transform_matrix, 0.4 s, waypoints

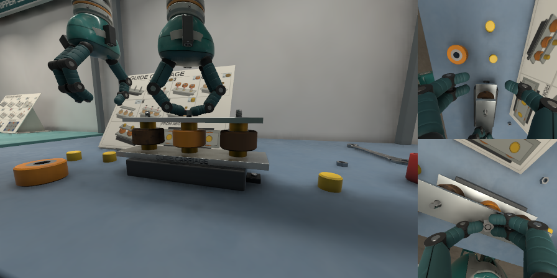R 426 132 102, 0 0 -100, 44 -90 1, 9, tips 0 -15 129, 12 10 129, -12 12 130. L 425 322 135, 1 -1 -100, 100 0 1, 58, tips 0 38 136, 12 -37 137, -12 -37 137. Base. Camera 183 26 101, 95 27 -14, 27 -96 0
right matrix: 0.898 0.439 0.004 0.426 0.439 -0.898 -0.004 0.132 0.002 0.005 -1.000 0.102; gripper: 0.009; thumb: 0.000 -0.015 0.129; index: 0.012 0.010 0.129; middle: -0.012 0.012 0.130
left matrix: 0.003 1.000 0.005 0.425 1.000 -0.003 -0.007 0.322 -0.007 0.005 -1.000 0.135; gripper: 0.058; thumb: 0.000 0.038 0.136; index: 0.012 -0.037 0.137; middle: -0.012 -0.037 0.137
base: 0.000 0.000 0.000

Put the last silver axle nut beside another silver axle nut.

right matrix: 0.234 0.972 0.000 0.424 0.972 -0.234 -0.006 0.131 -0.006 0.002 -1.000 0.102; gripper: 0.000; thumb: 0.000 -0.010 0.127; index: 0.012 0.009 0.128; middle: -0.012 0.009 0.128
left matrix: 0.003 1.000 0.006 0.425 1.000 -0.003 -0.007 0.321 -0.007 0.006 -1.000 0.136; index: 0.012 -0.037 0.138; middle: -0.012 -0.038 0.137
